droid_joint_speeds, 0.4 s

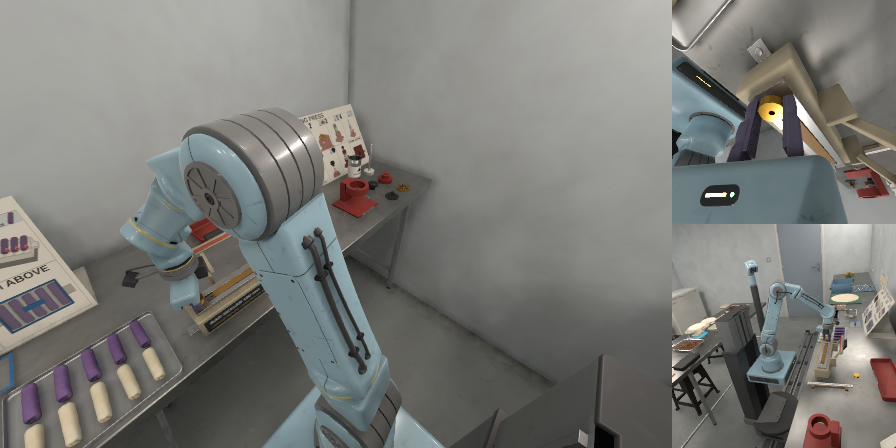R joints -7 13 7 116 -17 59 109, 456 92 82, 1 1 -100, 94 -34 0, 25. Torso joints 400. Base. Camera -2 121 550, 53 -58 -62, -74 -68 0

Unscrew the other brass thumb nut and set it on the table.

[0.20, 0.02, 0.31, -0.02, -0.10, 0.03, -1.83, 0.99, 0.000, 0.000, 0.000, 0.000]
